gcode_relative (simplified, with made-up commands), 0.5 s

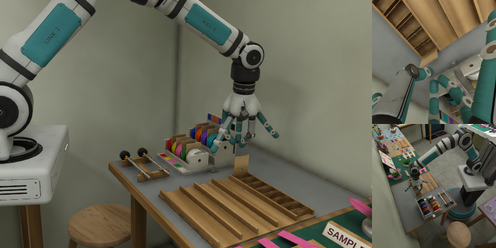R 646 134 115, 3 11 -99, -34 94 9, 13, tips 0 -14 146, 113 -36 129, 9 12 147, -9 12 147, -109 -35 133. Base. Camera 300 -808 448, 19 94 -28, 98 -18 4

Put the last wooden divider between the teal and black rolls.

G91 G1 X8.3 Y-10.6 Z-12.0 A0.0 B0.0 C0.0 S12.8
